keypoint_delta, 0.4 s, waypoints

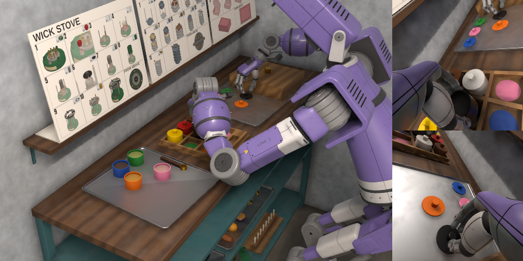R 217 884 1850, 0 100 0, -96 0 -29, 20, tips 15 29 124, 24 64 125, 7 64 125, -10 40 66. L 22 858 1506, 0 100 0, 26 0 -97, 48, tips 15 -15 124, 24 -77 126, 6 -78 125, -10 -43 56. Base. Camera 924, 0 51 86, 100 -1 0

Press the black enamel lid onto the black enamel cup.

R500513500504500502495500499t500500500i500500500r500500499 L500522501496500514503500486t501482497i499509499m500510498r500500500 B500500500
